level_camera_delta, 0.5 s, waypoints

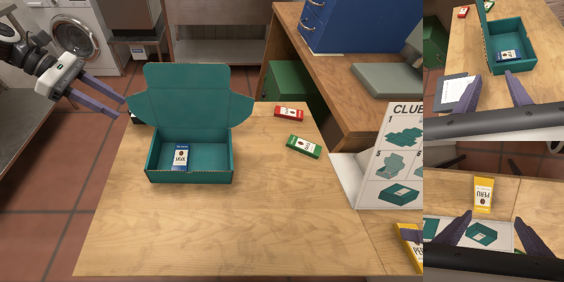R 475 446 94, 1 94 34, -100 -1 6, 96. L -270 372 420, 71 71 -1, -2 0 -100, 52. Base. Head 0 52. Camera 546, 0 78 62, 100 0 0

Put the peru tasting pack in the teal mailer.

R526516487499500499500 L500500500500500500500 B500500500 E500500
